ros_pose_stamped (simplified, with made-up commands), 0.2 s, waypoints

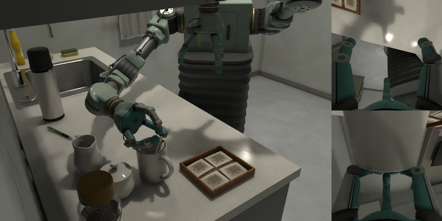R 761 -90 137, 49 86 -12, -74 48 47, 6, tips 0 -13 133, 10 8 134, -8 4 132. L 453 -10 228, 0 0 -100, 0 -100 0, 142, tips 0 82 147, 71 -41 147, -71 -41 147. Camera 1312 51 505, -86 -20 -47, -21 98 -3
right_pose: {position: {x: 0.7607, y: -0.0899, z: 0.1374}, orientation: {x: -0.205, y: 0.719, z: 0.464, w: 0.475}}
right_gripper: {position: 0.0065}
right_thumb: {thumb_x: 0.0000, thumb_y: -0.0130, thumb_z: 0.1328}
right_index: {index_x: 0.0096, index_y: 0.0077, index_z: 0.1338}
right_middle: {middle_x: -0.0075, middle_y: 0.0038, middle_z: 0.1317}
left_pose: {position: {x: 0.4526, y: -0.0103, z: 0.2280}, orientation: {x: -1.000, y: 0.000, z: 0.001, w: 0.001}}
left_gripper: {position: 0.1421}
left_thumb: {thumb_x: 0.0000, thumb_y: 0.0820, thumb_z: 0.1466}
left_index: {index_x: 0.0711, index_y: -0.0410, index_z: 0.1465}
left_middle: {middle_x: -0.0711, middle_y: -0.0411, middle_z: 0.1465}

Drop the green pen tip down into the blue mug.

right_pose: {position: {x: 0.7614, y: -0.0899, z: 0.1515}, orientation: {x: -0.205, y: 0.719, z: 0.464, w: 0.475}}
right_gripper: {position: 0.0300}
right_thumb: {thumb_x: 0.0000, thumb_y: -0.0230, thumb_z: 0.1328}
right_index: {index_x: 0.0196, index_y: 0.0118, index_z: 0.1328}
right_middle: {middle_x: -0.0205, middle_y: 0.0118, middle_z: 0.1327}
left_pose: {position: {x: 0.4526, y: -0.0104, z: 0.2280}, orientation: {x: -1.000, y: 0.000, z: 0.000, w: 0.000}}
